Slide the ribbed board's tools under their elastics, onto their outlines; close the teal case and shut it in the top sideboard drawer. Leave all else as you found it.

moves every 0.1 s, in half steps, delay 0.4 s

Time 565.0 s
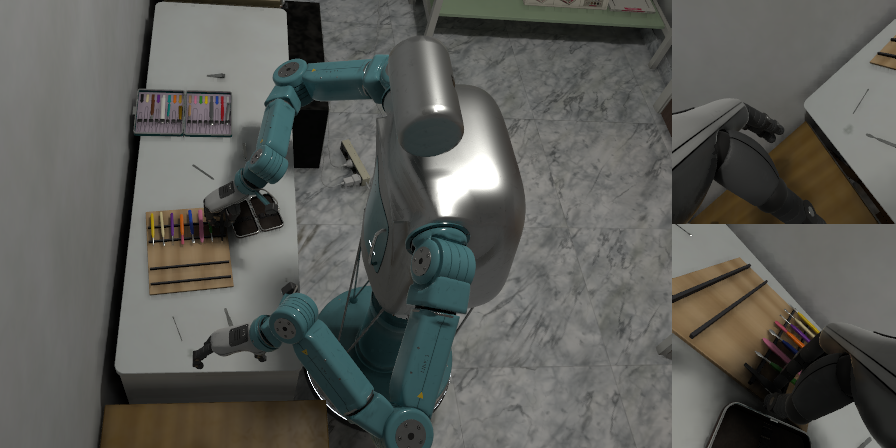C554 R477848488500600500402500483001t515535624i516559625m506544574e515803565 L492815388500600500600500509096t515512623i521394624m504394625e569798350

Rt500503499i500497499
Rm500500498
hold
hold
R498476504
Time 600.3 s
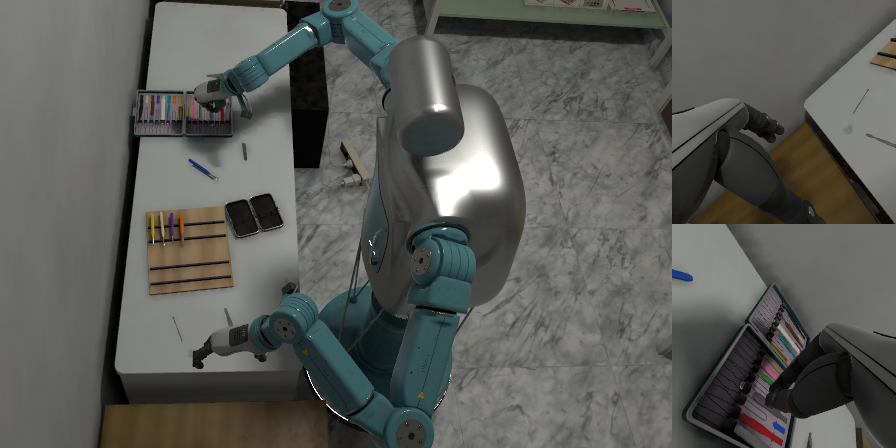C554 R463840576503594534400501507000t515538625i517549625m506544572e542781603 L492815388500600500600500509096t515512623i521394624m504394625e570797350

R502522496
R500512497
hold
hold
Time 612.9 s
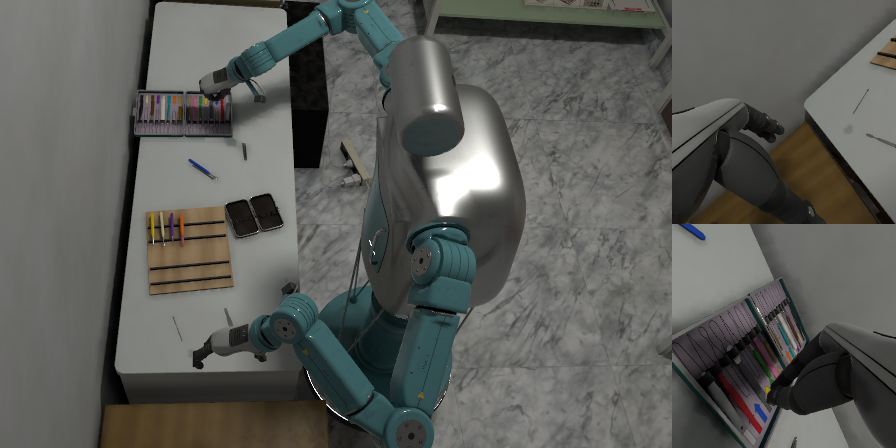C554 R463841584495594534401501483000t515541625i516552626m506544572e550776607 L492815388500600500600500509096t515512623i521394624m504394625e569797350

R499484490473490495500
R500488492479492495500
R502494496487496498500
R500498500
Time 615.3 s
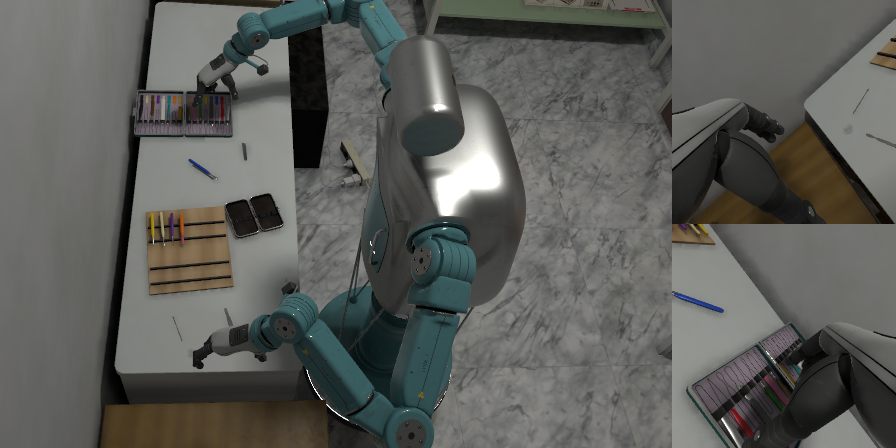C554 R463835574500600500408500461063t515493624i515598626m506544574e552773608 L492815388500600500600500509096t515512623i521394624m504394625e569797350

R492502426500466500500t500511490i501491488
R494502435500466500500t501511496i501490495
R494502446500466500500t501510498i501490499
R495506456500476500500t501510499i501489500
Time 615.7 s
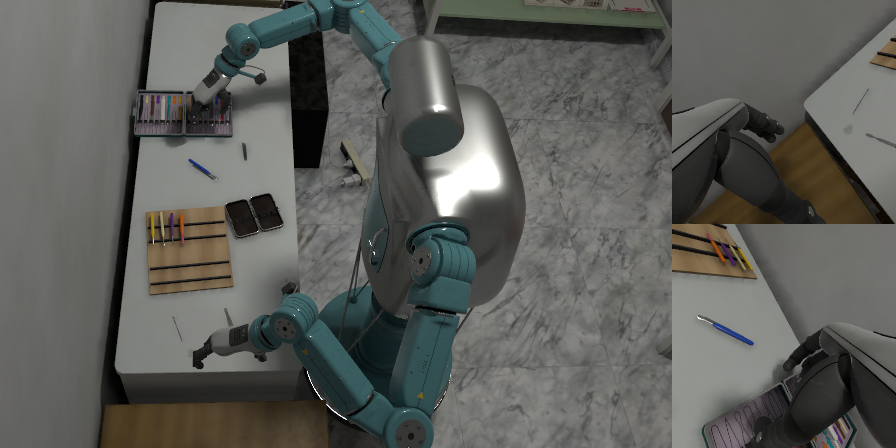C554 R462835558500600500421500439038t516510616i515583619m506544574e544776605 L492815388500600500600500509096t515512623i521394624m504394625e569798350

R496510463500488500500i501495500
R497518462i501496500
R496526460t500495500i501497499
R496530463t500502498i501489496m500500497
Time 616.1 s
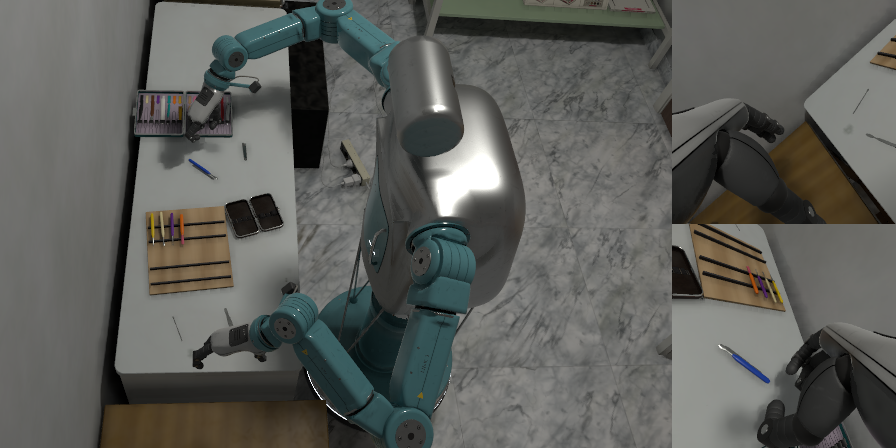C554 R461835544500600500439500420019t517523606i517571607m506544574e535780599 L492815388500600500600500509096t515512623i521394624m504394625e569797350

R497528473t501500500i500499500m500499500
R499518484m500500501
Rt501501500i500501501m500500501
Rt500501501i500502501
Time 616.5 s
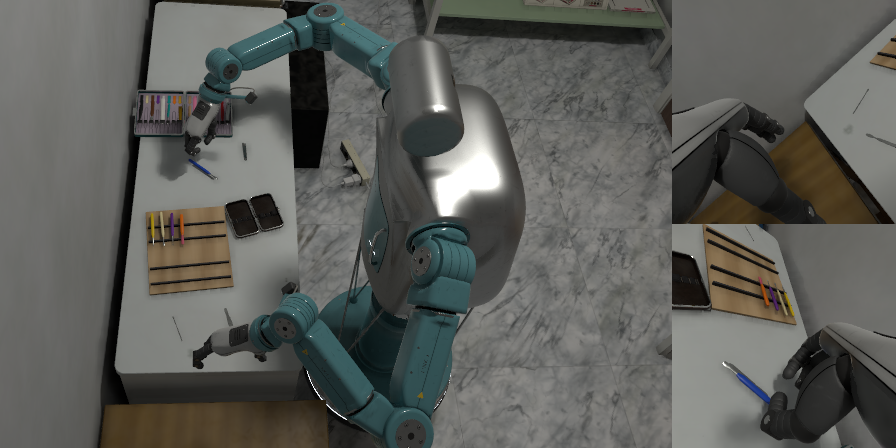C554 R460839536500600500444500417010t517529606i518564607m506544574e531783596 L492815388500600500600500509096t515512623i521394624m504394625e569797350

hold
R499502501i499502501
R499518501
R496536501499502499500
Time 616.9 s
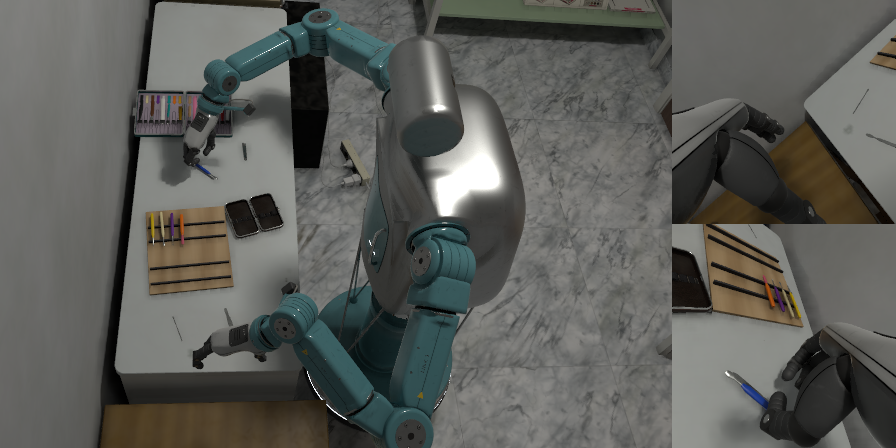C554 R460843532500600500444500417008t518530606i518561607m506544574e529785593 L492815388500600500600500509096t515512623i521394624m504394625e569797350

R496542501
R497536503500502500500
R499526501
R500520503
R504510507
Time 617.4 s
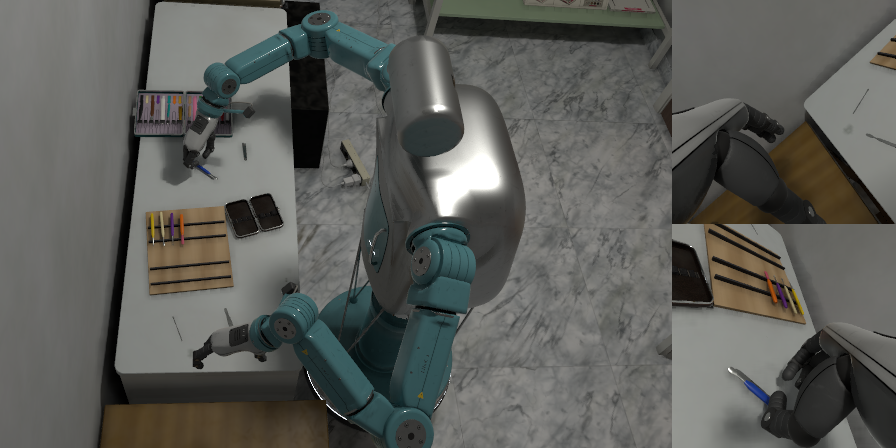C554 R459847532500600500443500418008t518530607i518563608m506544574e529787593 L492815388500600500600500509096t515512623i521394624m504394625e569797350

R509504513
R512500516
R512500516
R513500518
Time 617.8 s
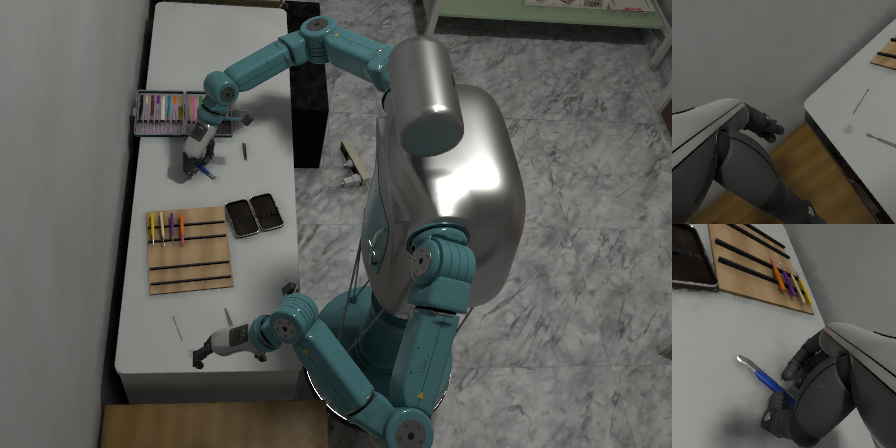C554 R459853532500600500443500418008t518530607i518563608m506544574e529790592 L492815388500600500600500509096t515512623i521394624m504394625e569797350

R513500518e512488513
R512500516
R509500516
R507502510
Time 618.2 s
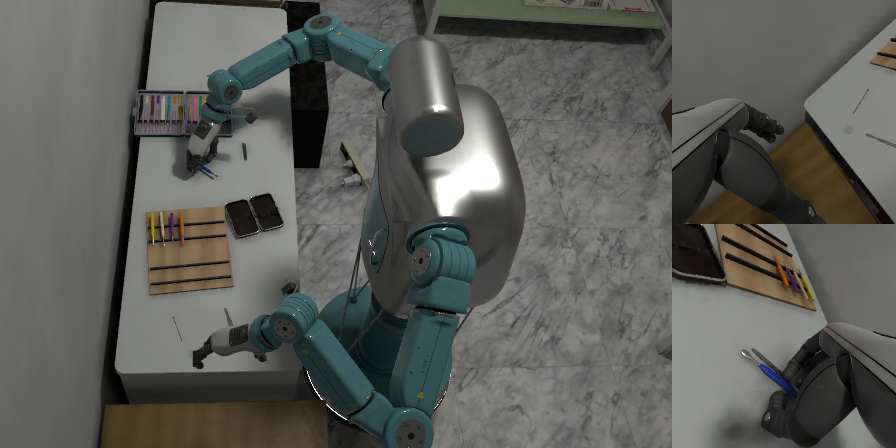C554 R461854535500600500443500418008t518530607i518563608m506544574e531789594 L492815388500600500600500509096t515512623i521394624m504394625e569797350

hold
hold
R500500500500498500500
R496502498500488500500
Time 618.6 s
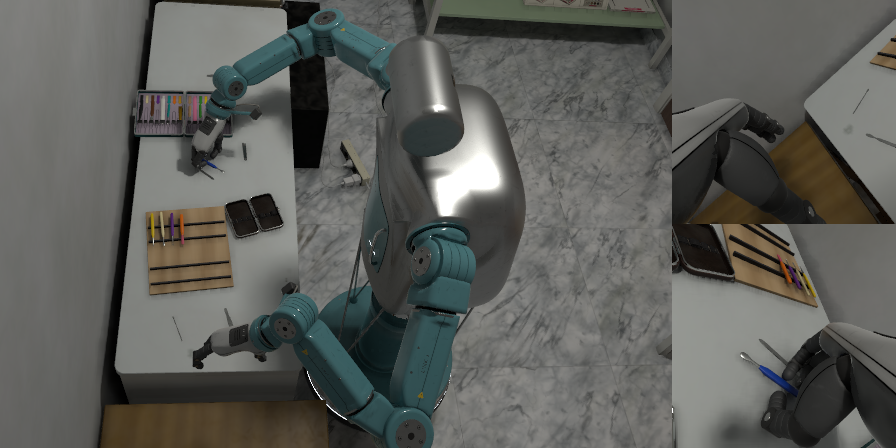C554 R463854539500600500443500418008t518530607i518563608m506544574e534787596 L492815388500600500600500509096t515512623i521394624m504394625e569797350

R492504497500478500500
R492504497500482500500
R497504497
R500504500i500501500
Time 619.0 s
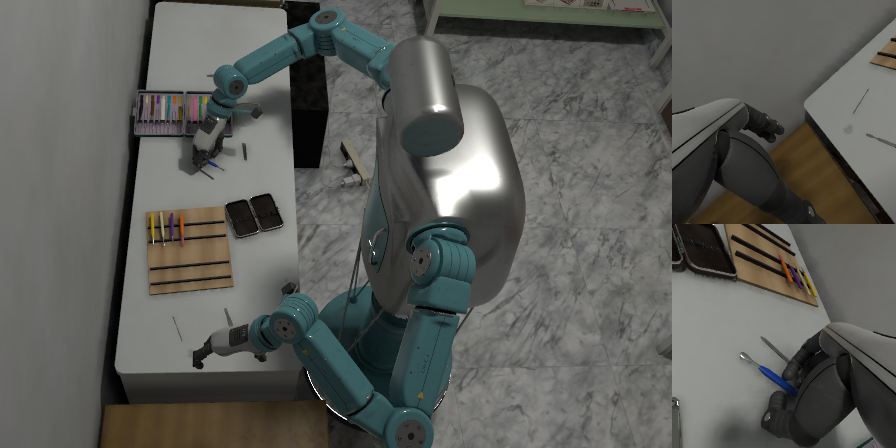C554 R464854540500600500444500417008t518530607i518563608m506544574e534787597 L492815388500600500600500509096t515512623i521394624m504394625e569797350

hold
hold
Rt500505500i501496501
hold
hold
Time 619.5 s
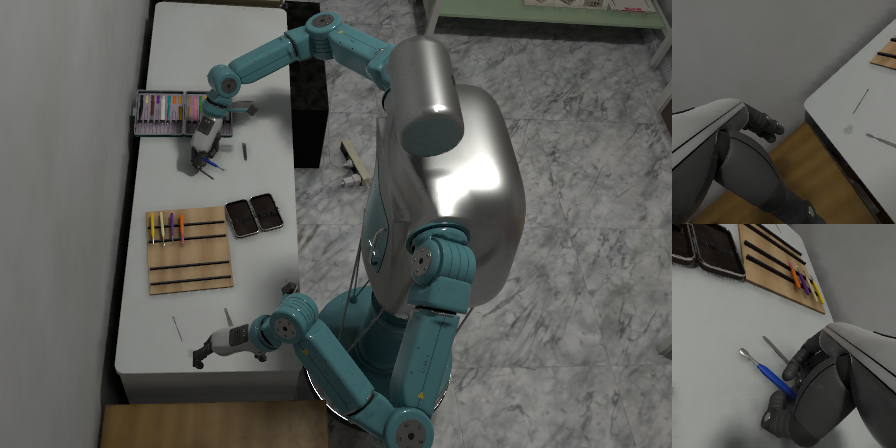C554 R462854539500600500452500412008t518531606i518563607m506544574e532788594 L492815388500600500600500509096t515512623i521394624m504394625e569797350

Ri500495500
Rt500501500i500495500
Rt500501500i500495500
Rt500502500i501496500
R500500500t500500499i500499499
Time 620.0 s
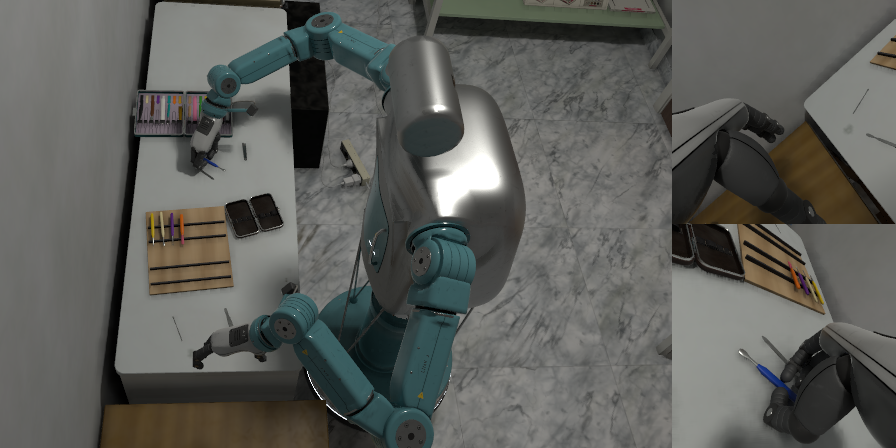C554 R462854539500600500452500412001t518535606i519559608m506544574e532789594 L492815388500600500600500509096t515512623i521394624m504394625e569797350

R501498501t500501498i500498498m500500497
R501492501
R500484500t500504498i500497499m500500497
R500482500m500500497
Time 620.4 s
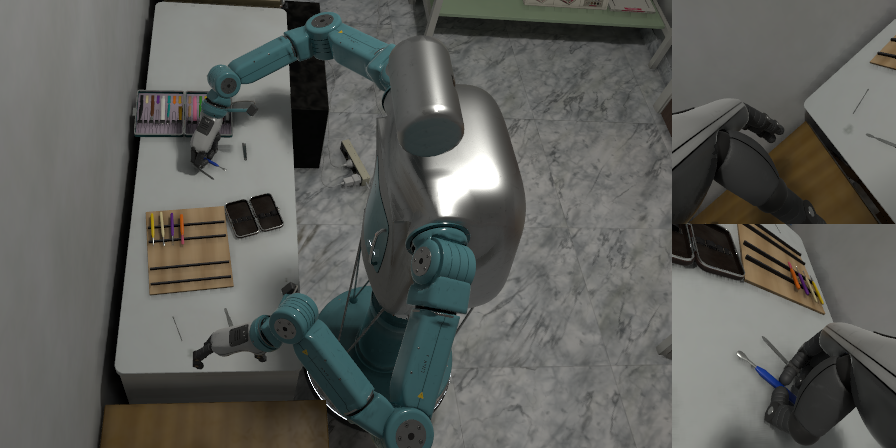C554 R462854539500600500452500412000t518536607i519555608m506543574e532789594 L492815388500600500600500509096t515512623i521394624m504394625e569797350

R500482500m500500497
R500486500m500500497
Rt501503499i501496498m500500497
Rm500500497
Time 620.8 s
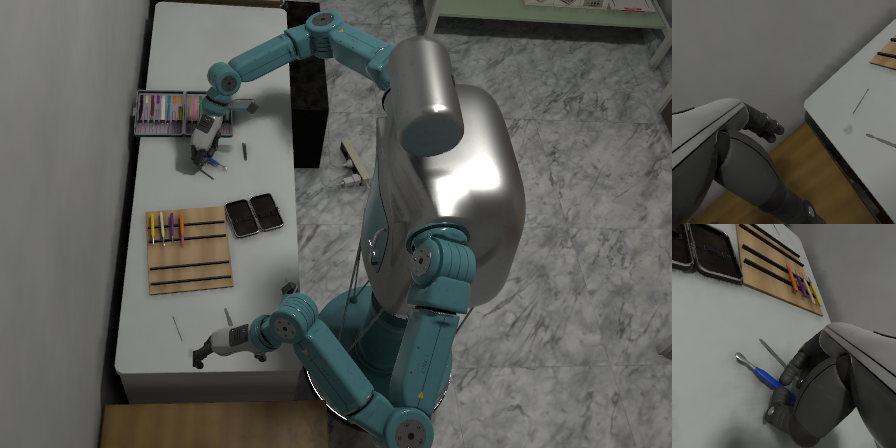C554 R462852539500600500452500412000t518536606i519555607m507544571e532788595 L492815388500600500600500509096t515512623i521394624m504394625e569797350

R500500500
hold
R501486501
R501462504
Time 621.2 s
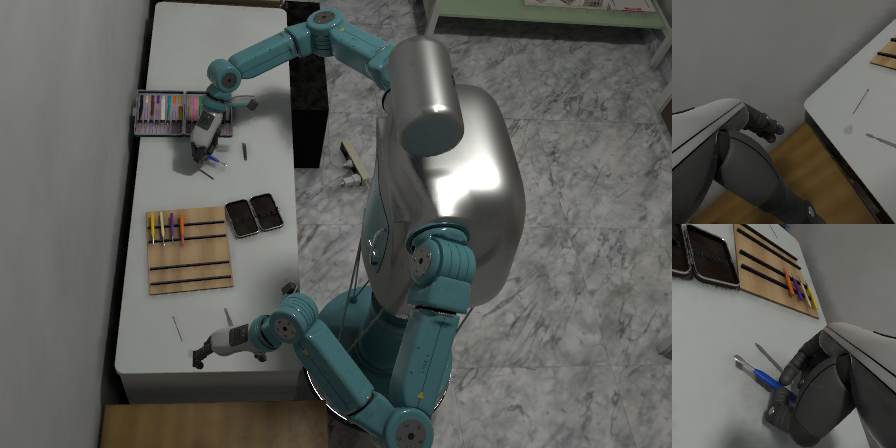C554 R462850539500600500452500412000t518536606i519555608m507544567e532787595 L492815388500600500600500509096t515512623i521394624m504394625e569797350

R499452514501504501500
R500462527504512502500m500501499
R501480537506522503500
R502492547507530505500
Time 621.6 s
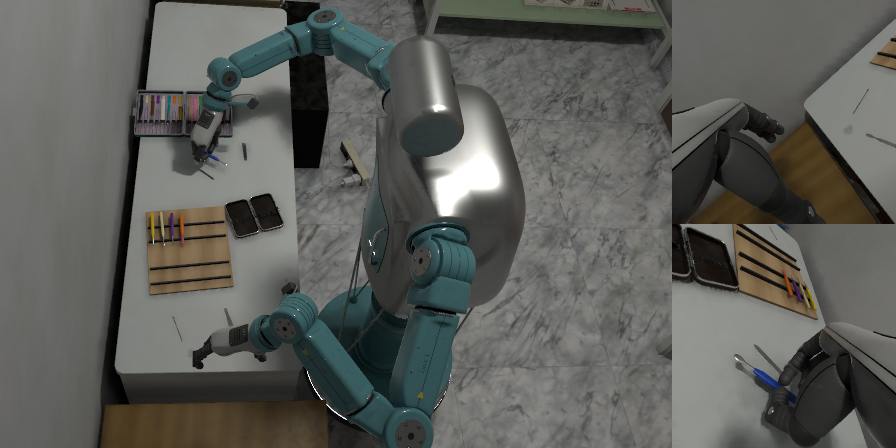C554 R463847539500600500452500412000t518535606i519554608m507544565e532786596 L492815388500600500600500509096t515512623i521394624m504394625e569797350

R503500554508534506500
R503500560508536506500
R501500564510536505500
R501500564510536505500
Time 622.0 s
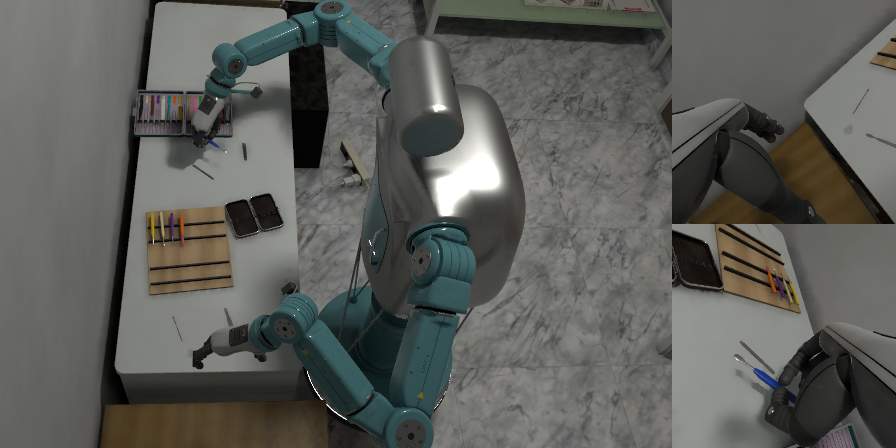C554 R462840546498600503442502418000t518535606i519554608m507545565e536782599 L492815388500600500600500509096t515512623i521394624m504394625e569797350

R501500564510536505500
R501500564508536506500
R503500562510536508500
R501500564511536506500
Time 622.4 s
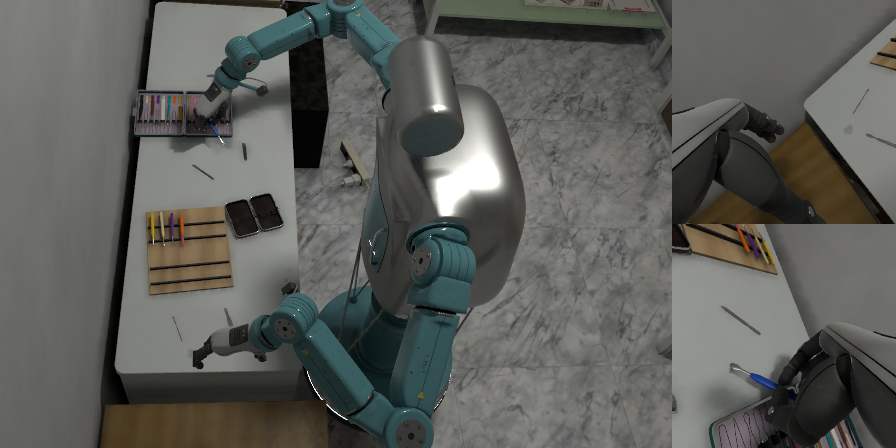C554 R463840559496599511422504437000t518535606i519554608m507545564e543778604 L492815388500600500600500509096t515512623i521394624m504394625e569797350

R500500562510536505500
R500502562510536505500
R502502555510536505500
R502500541508534506500
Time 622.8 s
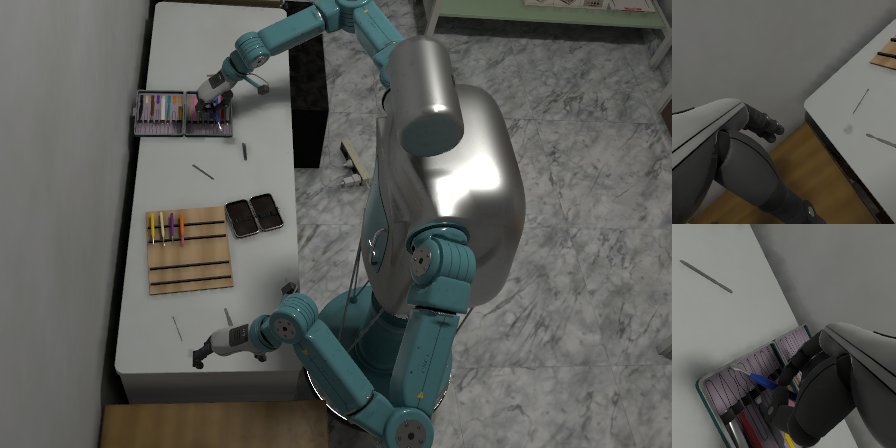C554 R463840573495598519408503460000t518535606i519554608m507545564e549775607 L492815388500600500600500509096t515512623i521394624m504394625e569797350

R502506528507524505500
R499516523
R499528514
R501538501
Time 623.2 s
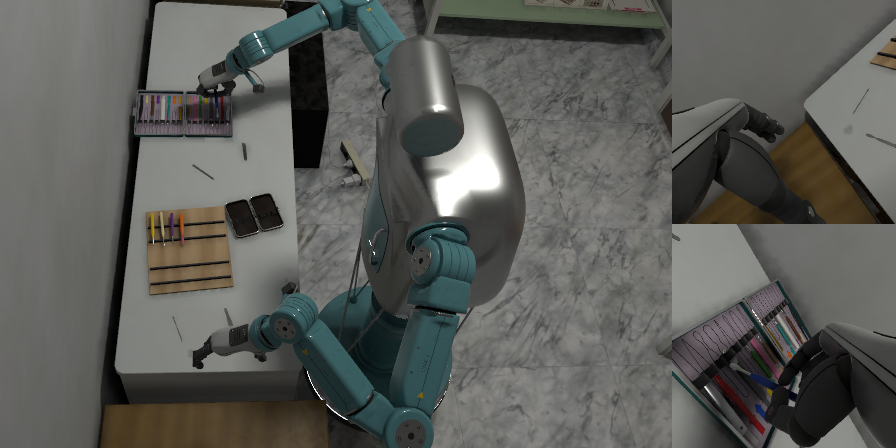C554 R463841586498597526401501487000t518535606i519554608m507545564e551774608 L492815388500600500600500509096t515512623i521394624m504394625e569797350

R503540494
R500530494
R500518497
R500508500501502501500
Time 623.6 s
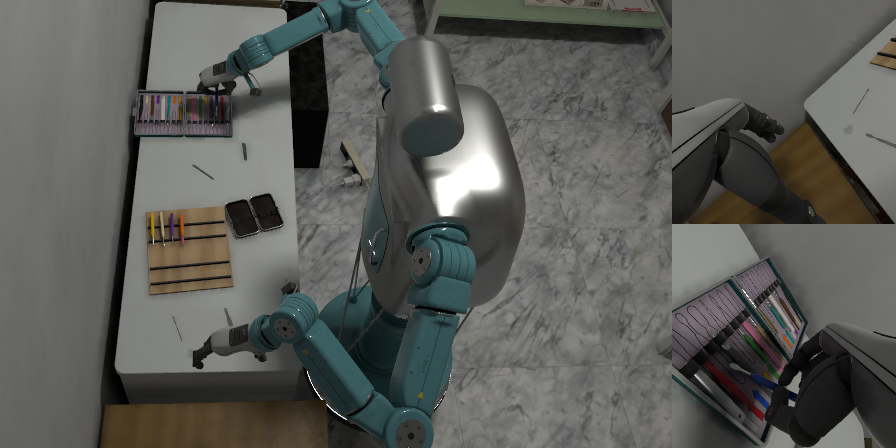C554 R463845590499596528400500494000t518535606i519554608m507545564e551775608 L492815388500600500600500509096t515512623i521394624m504394625e569797350

hold
R500500500500500500500
hold
hold
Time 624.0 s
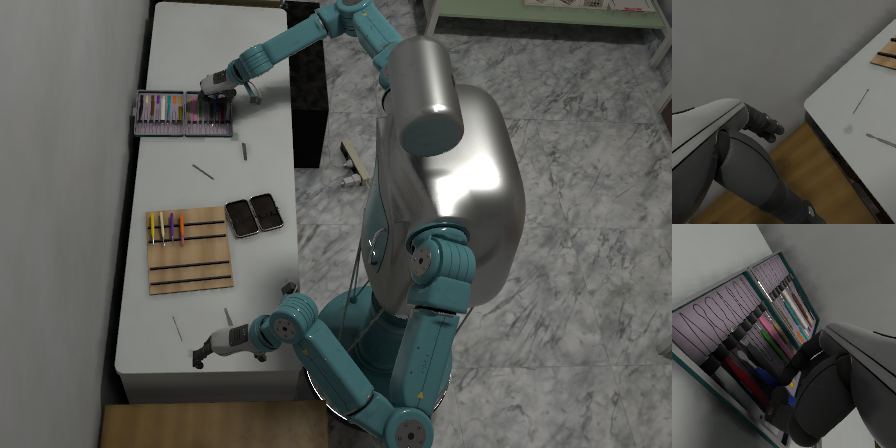C554 R463851589499596528400500494000t518535606i519554608m507545564e550778607 L492815388500600500600500509096t515512623i521394624m504394625e569797350

R499498499500498500500
R499496499500494500500
R499498496
R500500492
R502500485
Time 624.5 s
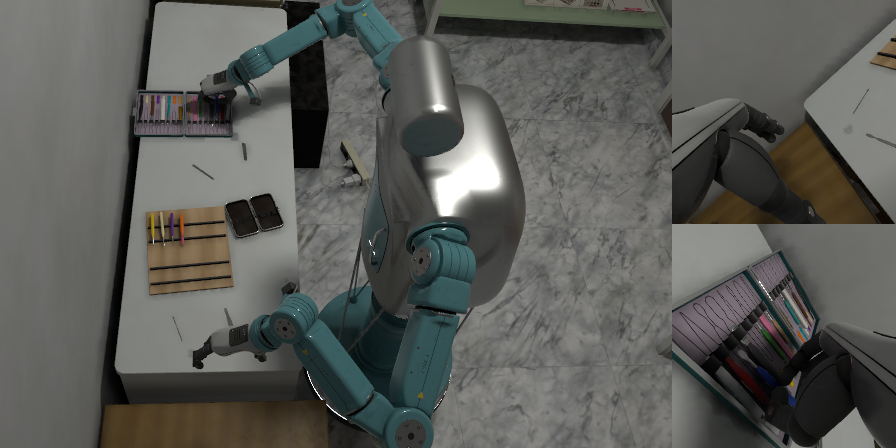C554 R463851589498596528400500495000t518535606i519554608m507545564e550778607 L492815388500600500600500509096t515512623i521394624m504394625e569797350

R502500482e493496498
R501502480
R502500482
R502502487
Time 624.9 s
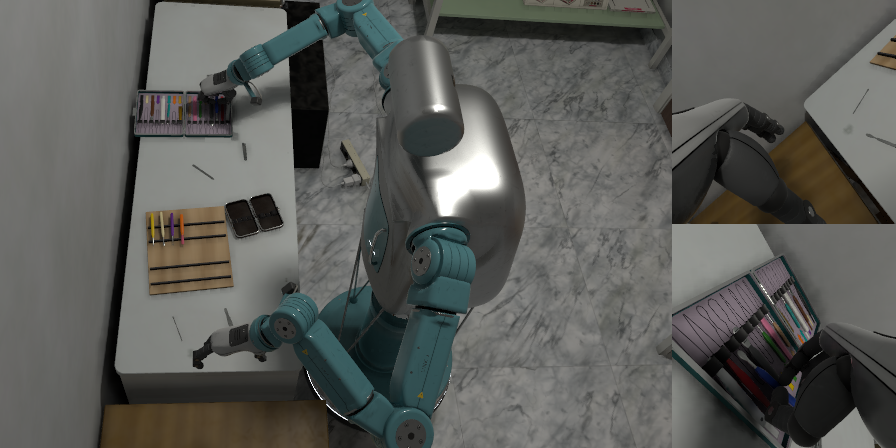C554 R463850588498596528400500492000t518535606i519554608m507545564e550778607 L492815388500600500600500509096t515512623i521394624m504394625e569797350

hold
R500500500
hold
Ri500498499
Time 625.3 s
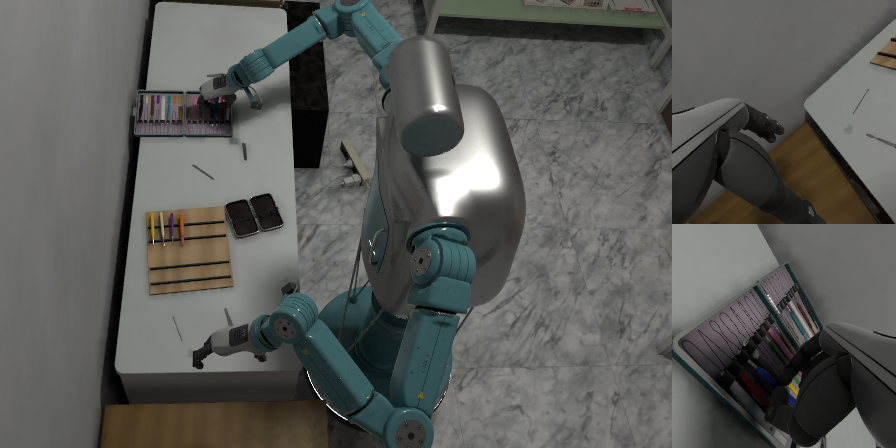C554 R464850585498596528400500492000t518535606i519554608m507545564e549778606 L492815388500600500600500509096t515512623i521394624m504394625e569797350

Rt500501500i500499500
Rt500499500i500501500
Rt500498500
Rt500497500i500503500
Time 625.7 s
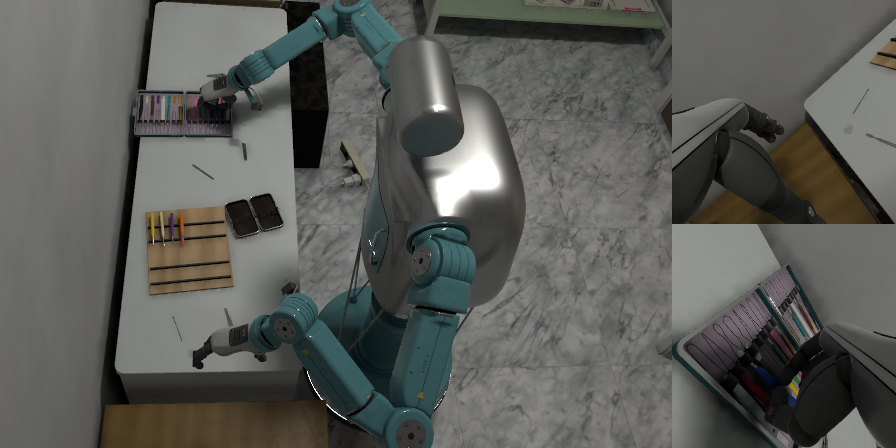C554 R464850584498596528400500492000t518535606i519554608m507545564e549778606 L492815388500600500600500509096t515512623i521394624m504394625e569797350

Rt500494500i499508500m500499504
Ri499508500m500500506
Rt500497500m500499507
Ri499503500m500500506
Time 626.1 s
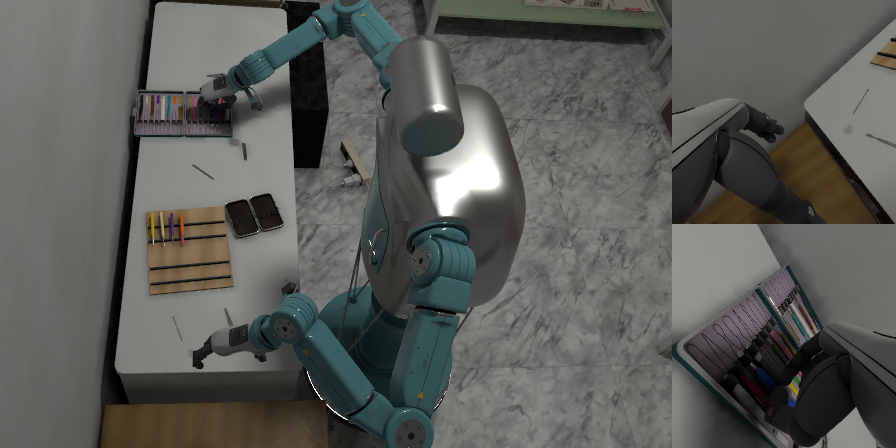C554 R464850584498596528400500492000t518535606i519555608m507545564e549778606 L492815388500600500600500509096t515512623i521394624m504394625e569797350

hold
hold
hold
R500476497
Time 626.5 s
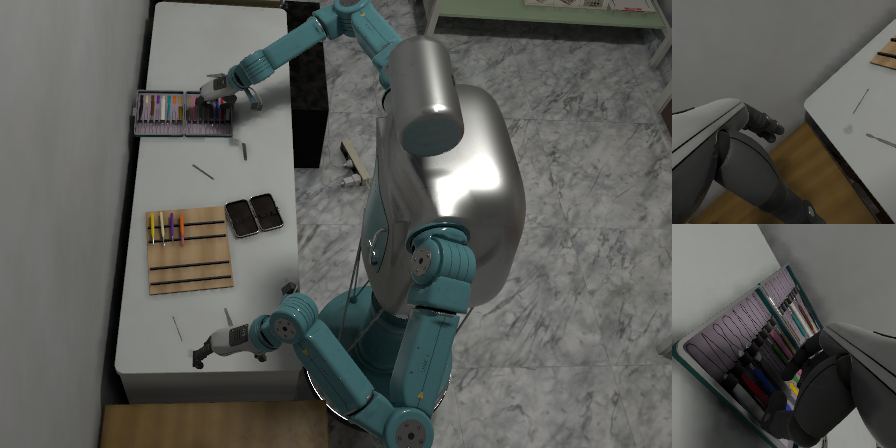C554 R464850584498596528400500492009t518530606i518563608m507544570e549778606 L492815388500600500600500509096t515512623i521394624m504394625e569797350

R499454493499500499500m500500501
R494450481492500500500
R489460467482498498500
R485464451473498497500
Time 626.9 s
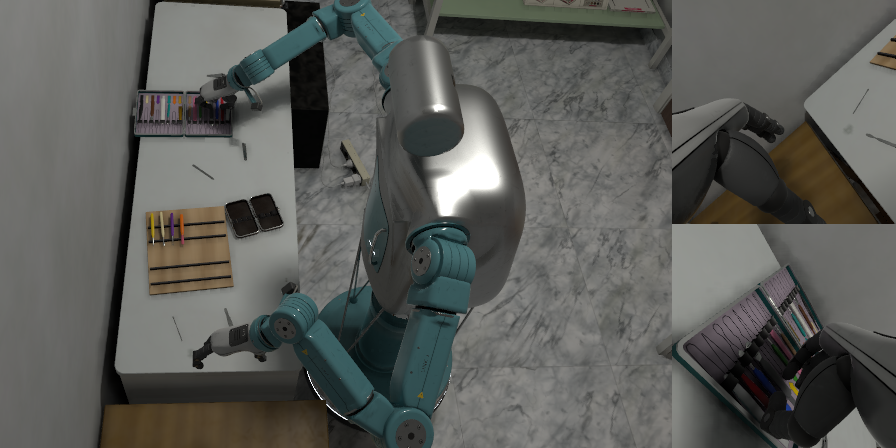C554 R464850584498596528400500492010t518530606i518564608m507544573e549778606 L492815388500600500600500509096t515512623i521394624m504394625e569797350

R483466440470498497500
R483470443472498499500
R488478454477498499500
R494486476487498498500
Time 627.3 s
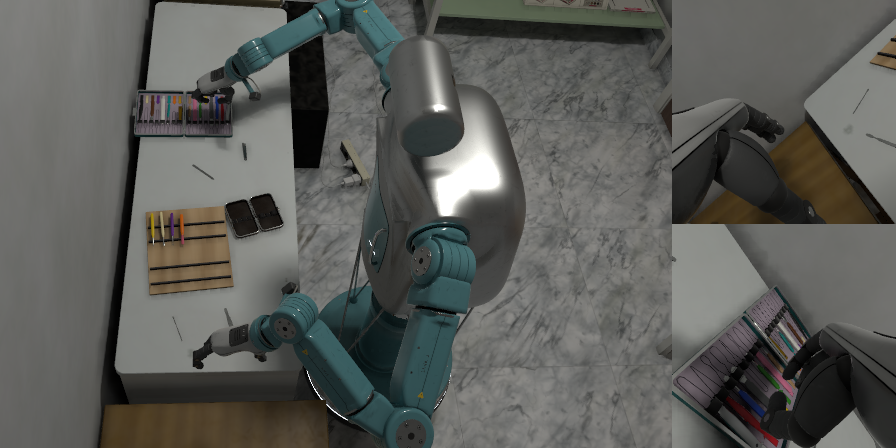C554 R462840578499598519400500491009t518530606i518564608m507544574e549776607 L492815388500600500600500509096t515512623i521394624m504394625e569797350

hold
hold
R500502500
hold
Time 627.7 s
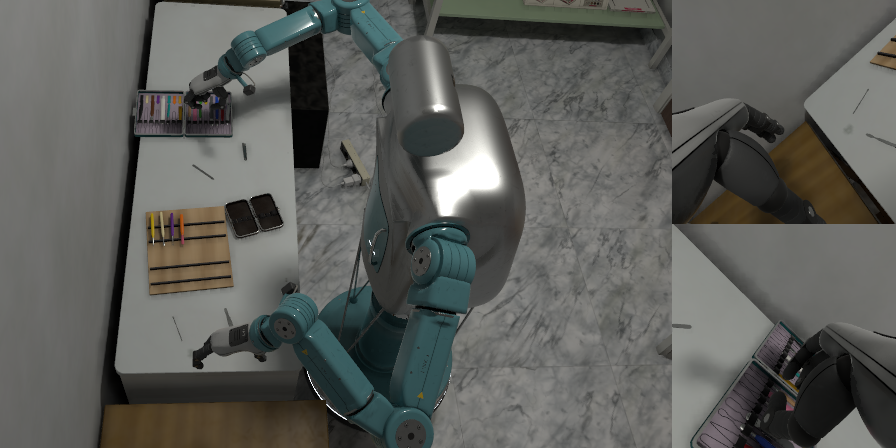C554 R459834566500600501401500490009t518530606i518564608m507544574e546776606 L492815388500600500600500509096t515512623i521394624m504394625e569797350

hold
Rt500500501i500501502
Rt500493509i498509511
Rt501479517i497525517
Rt500469517i498534514
Rt498468509i500528506
Rt498477501i501515500
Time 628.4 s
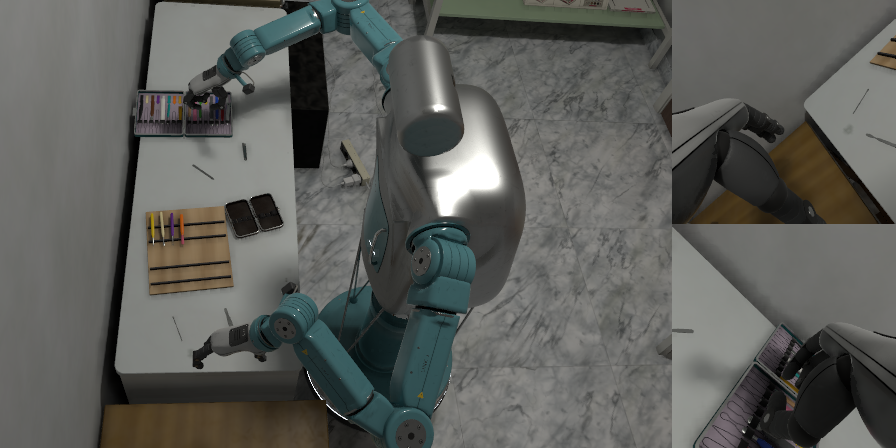C554 R459834566501600500401501489010t518529607i517565609m507544574e546776605 L492815388500600500600500509096t515512623i521394624m504394625e569797350

Rt497488498i500507498
Ri500504499
Rt499498499
Rt499500500i500499500
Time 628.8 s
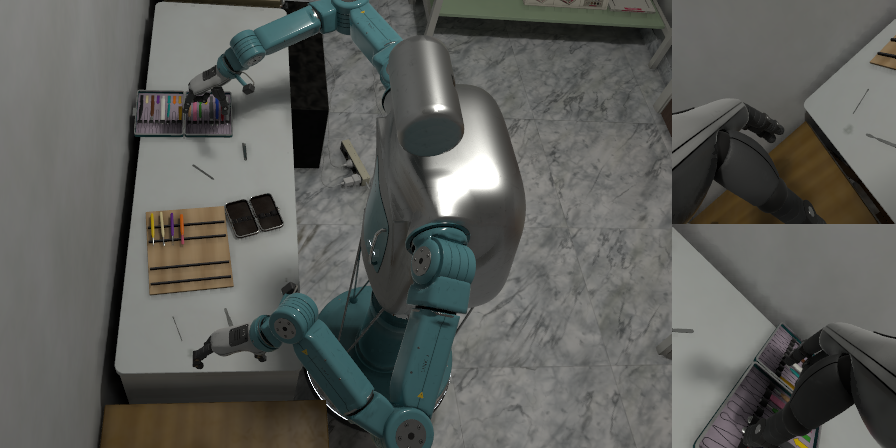C554 R459834566501600500401501489062t517496625i515601625m507544574e546776605 L492815388500600500600500509096t515512623i521394624m504394625e569797350

R498500477t500506501i500493501
R494502446499498501500t500512501i500488501
R492502420t500515501i500485501
R493502406500498500500t500512500i500486500
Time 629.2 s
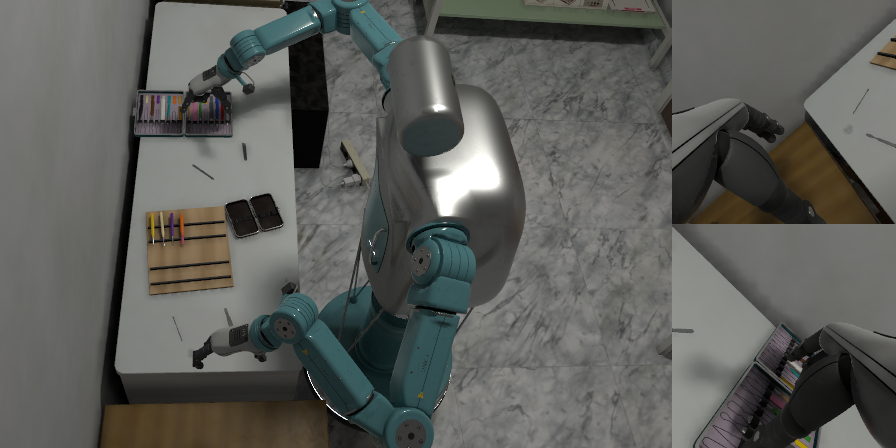C554 R459834566501600500401501489071t515489623i515605624m507544574e546776605 L492815388500600500600500509096t515512623i521394624m504394625e569797350

R492502399t500512500i500487500e444524462
R492502399500496500500t500513500i500487500
R492502399t500513500i500487500
R492504399500498500500t500511500i500488500
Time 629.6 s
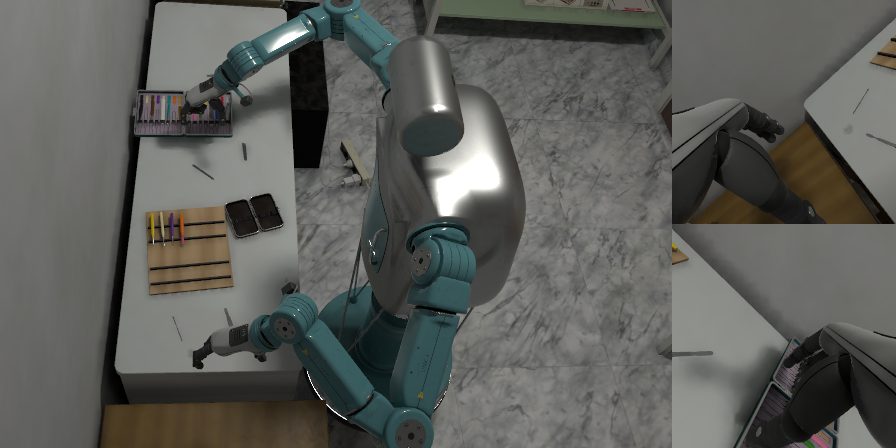C554 R458835553500600500401500488051t515501625i515591625m507544574e541779603 L492815388500600500600500509096t515512623i521394624m504394625e569797350

R490504400500498500500t500509500i500488500
R490502400500496500500t500509500i500489500
R492502399t500509500i500496500e448516434
R492502399500498500500t500511500i500495500e451512428
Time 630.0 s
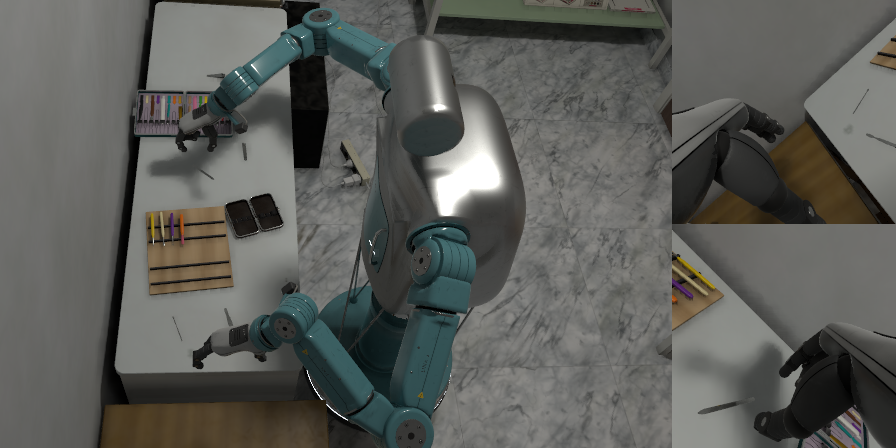C554 R457835531500600500401500486029t515516625i515575625m507544574e529785594 L492815388500600500600500509096t515512623i521394624m504394625e569797350

R493502401500498500500t500501500i500498500m500500499e455512424
R493502401500496500500t500500499i500499500m499500500e461512422
R493504412t500503500i500498500e469510428
R493502430500498503500t500504500m500500499e477506440
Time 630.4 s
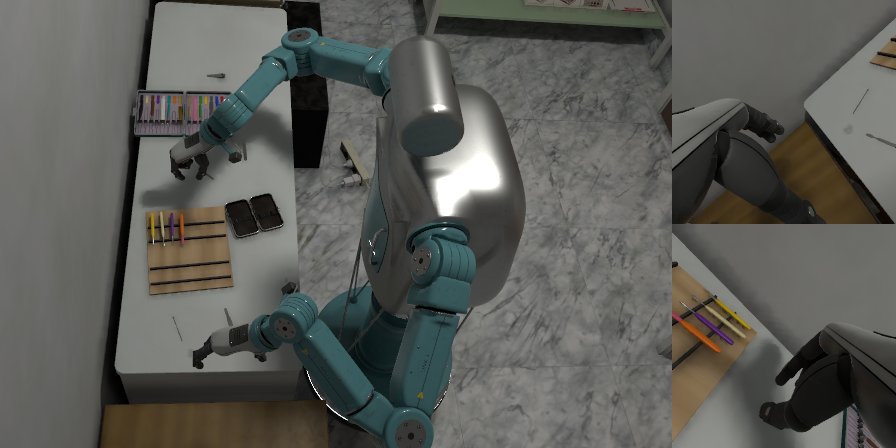C554 R455836510501600500401501484013t515526625i515565625m507544574e517790579 L492815388500600500600500509096t515512623i521394624m504394625e569797350

R496500457t500500501i500499500m500500501
R498500483t500501500
R500500497t500501500m500500501
hold
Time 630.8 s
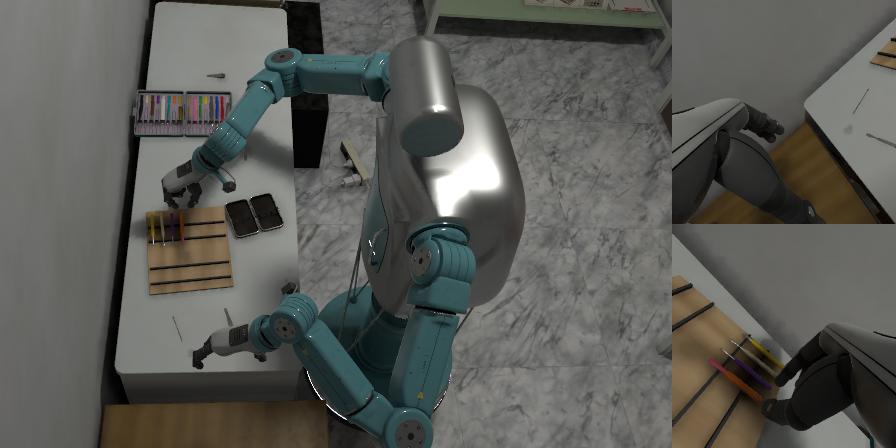C554 R454836490501600500402501482009t515530624i515562625m506544574e509792563 L492815388500600500600500509096t515512623i521394624m504394625e569797350

Rt500502500i500499500
R501514499492500497500
R503532494482500495500
R503536494479500498500
R503530494482500498500
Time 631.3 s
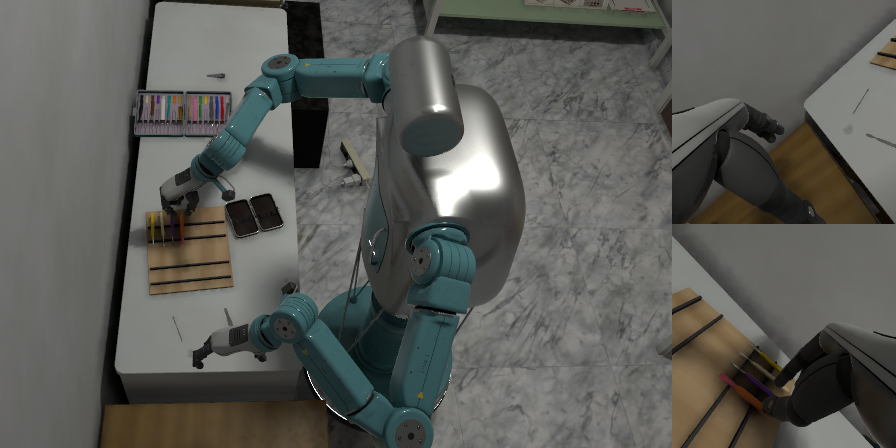C554 R454836486500600500402500482006t515531625i515562625m506544575e507793558 L492815388500600500600500509096t515512623i521394624m504394625e569797350

R503524497487500498500
R504522499
R507514499
R509506498
